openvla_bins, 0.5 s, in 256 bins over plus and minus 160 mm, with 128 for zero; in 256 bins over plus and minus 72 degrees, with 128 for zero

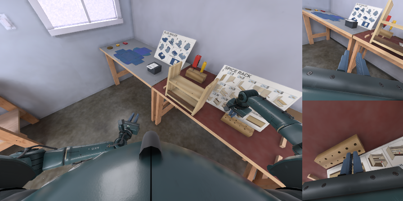R 542 96 679, 23 57 79, -44 -66 61, 6. L -102 97 650, 24 -59 77, 97 19 -16, 20. Base. Head 0 49. Camera 1431, 0 -66 -75

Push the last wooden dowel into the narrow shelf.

78 118 113 123 112 79 0 128 128 128 128 128 128 46 128 128 128 128 128
